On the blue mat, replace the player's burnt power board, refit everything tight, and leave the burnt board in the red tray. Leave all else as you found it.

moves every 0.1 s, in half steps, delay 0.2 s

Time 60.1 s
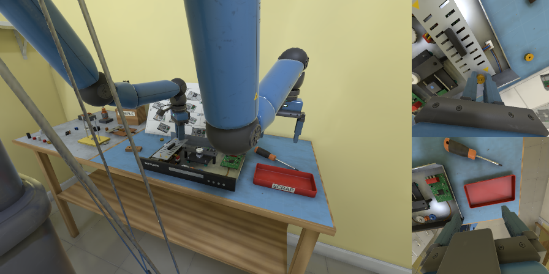C525 R560566390500600500593500464094e513533330 L471595448500600500435500576019e424526385

L500500500500386500500
L500500500500386500500
L500500502500386500500
L500500502500386500500
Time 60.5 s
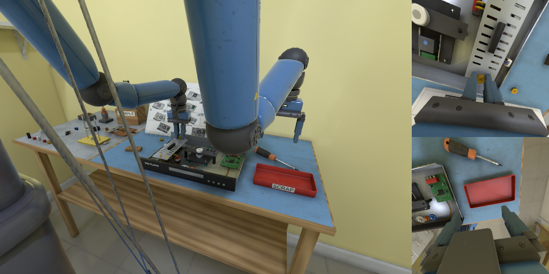C525 R560566390500600500593500464094e513533330 L471595448500600500400500510019e424526385

L500500502500386500500
L500500502500384500500
L498500500500384500500
L498500500500386500500
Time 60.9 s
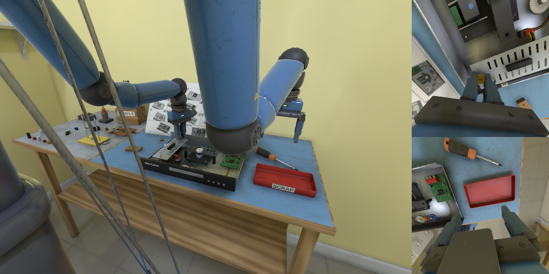C525 R560566390500600500593500464094e513533330 L472595448500600500436500423019e424526385

L498500500500386500500
L498500500500386500500
L498500500500386500500
L498500500500392500500
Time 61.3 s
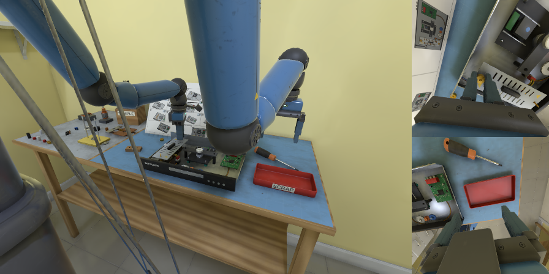C525 R561566390500600500593500464094e513533330 L472595448500600500507500400019e424526385

L498500500500432502500
L498502500500476502500
hold
hold
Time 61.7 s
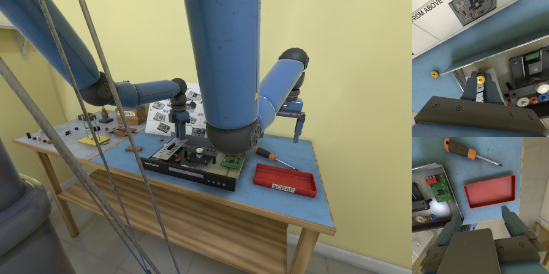C525 R561566390500600500593500464094e513533330 L472595448500600500564500423019e424526385

L498502500500508500510
L498502500500524500507
L498500500500562500500
L500500500500598500500
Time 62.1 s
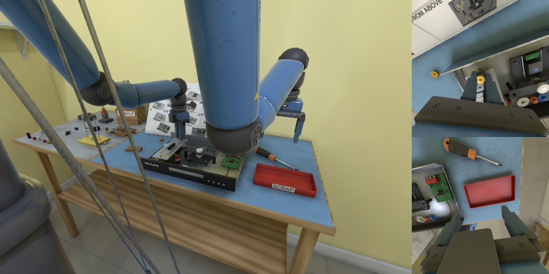C525 R560566390500600500593500464094e513533330 L472595448500600500561500421020e424526385

L500498500500614500500
L500498500500616500500
L500500500500616500500
L500500500500616500500
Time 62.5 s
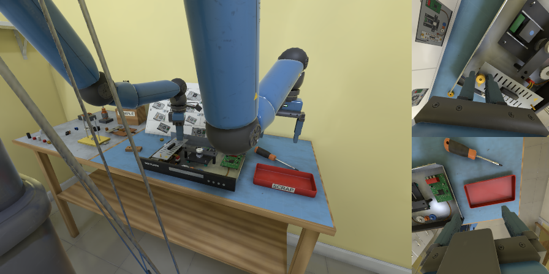C525 R560566390500600500593500464094e513533330 L471595448500600500482500402025e424526385

L500498500500616500500
L500498500500618500500
L500500498500618500500
L500500498500616500500
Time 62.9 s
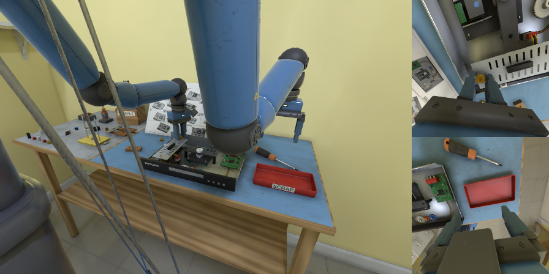C525 R560566390500600500593500464094e513533330 L471595448500600500419500442025e424526385

L500500500500616500500
L500500500500616500500
L500500500500616500500
L500498500500618500500
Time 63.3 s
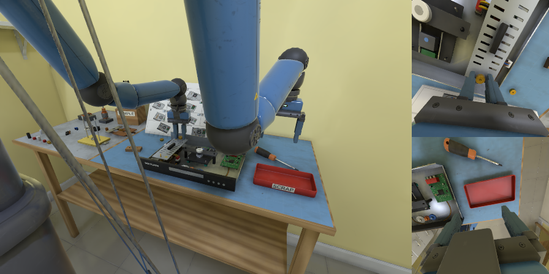C525 R560566390500600500593500464094e513533330 L471595448500600500403500526025e424526385

L500498500500618500500
L500500500500616500500
L500500500500616500500
L500500500500616500500
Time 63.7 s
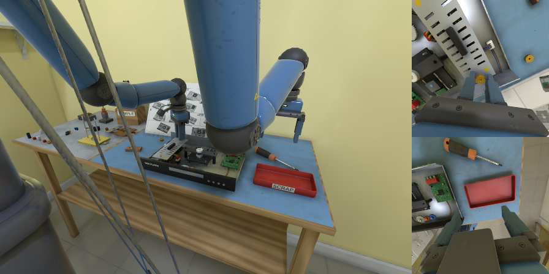C525 R560566390500600500593500464094e513533330 L471595448501600500469500595025e424526385

L500498500500616500500
L500498500500618500500
L500500500502618500500
L498500498502616500500
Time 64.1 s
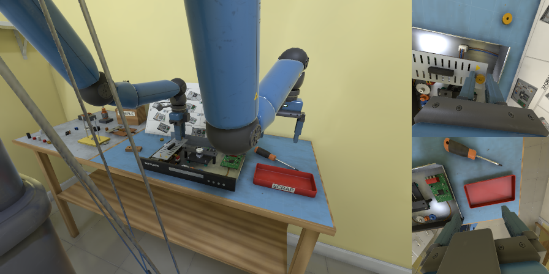C525 R560566390500600500593500464094e513533330 L471595448500600499554500584025e424526385

L498500498500616500500
L500500500500616500500
L500498500500616500500
L500498500500610500500
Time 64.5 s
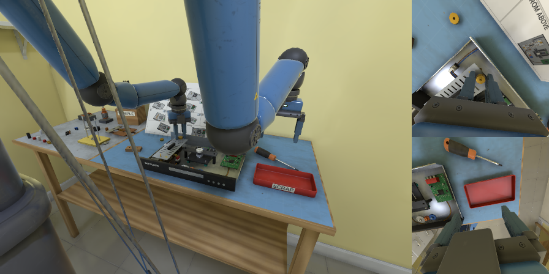C525 R560566390500600500593500464094e513533330 L471595448500600500597500522025e424526385

L500500500500568500500
L500500500500524500500
hold
hold
